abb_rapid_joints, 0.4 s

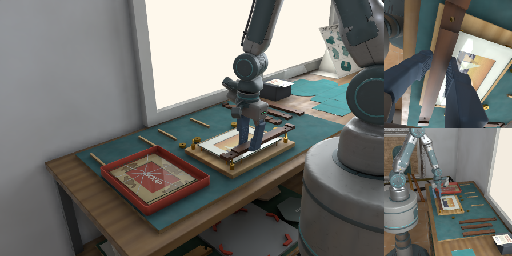R joints -23 21 142 -5 13 106, 359 134 85, 9 2 -100, 97 21 9, 29. Torso joints 227. Base. Camera -416 672 557, 83 -39 -40, -45 -89 -6
MoveAbsJ [-23.0,20.9,141.6,-4.9,12.6,105.5], vmax, fine, tool0;
g_MoveTo 28.9;
Set_torso [227.4];
Set_base [0.0,0.0,0.0];

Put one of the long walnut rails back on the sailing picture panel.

MoveAbsJ [-23.5,21.0,142.0,-7.7,12.2,109.2], vmax, fine, tool0;
g_MoveTo 23.1;
